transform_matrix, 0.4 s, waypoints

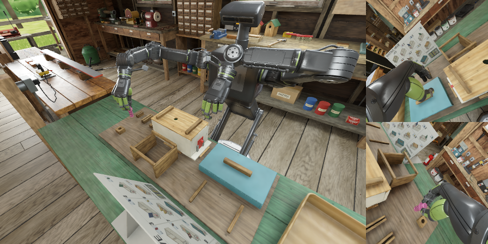R 572 -307 191, 3 -1 -100, 87 49 2, 11, tips 15 33 125, 24 58 126, 6 60 126, -10 41 60, -21 40 55. L 448 93 251, 0 0 -100, -100 0 0, 25, tips 15 -27 124, 24 -67 126, 6 -67 125, -10 -40 66, -21 -39 60. Base. Camera 917 359 646, -58 -51 -63, -64 77 -4
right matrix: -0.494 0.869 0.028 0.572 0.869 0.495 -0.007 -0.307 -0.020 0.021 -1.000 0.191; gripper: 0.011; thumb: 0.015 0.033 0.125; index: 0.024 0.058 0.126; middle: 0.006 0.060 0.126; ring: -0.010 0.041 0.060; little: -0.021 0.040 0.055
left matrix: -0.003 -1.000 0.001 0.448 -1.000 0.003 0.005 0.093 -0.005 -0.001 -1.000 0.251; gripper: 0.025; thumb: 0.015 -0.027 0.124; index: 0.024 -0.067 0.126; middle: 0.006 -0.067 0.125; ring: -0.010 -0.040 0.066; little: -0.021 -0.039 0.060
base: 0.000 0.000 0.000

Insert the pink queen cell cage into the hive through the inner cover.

right matrix: -0.494 0.869 0.035 0.521 0.869 0.494 -0.012 -0.216 -0.028 0.025 -0.999 0.232; gripper: 0.000; thumb: 0.015 0.039 0.123; index: 0.023 0.056 0.125; middle: 0.007 0.055 0.124; ring: -0.010 0.042 0.060; little: -0.021 0.040 0.054
left thumb: 0.015 -0.026 0.124; index: 0.024 -0.067 0.125; little: -0.021 -0.039 0.059
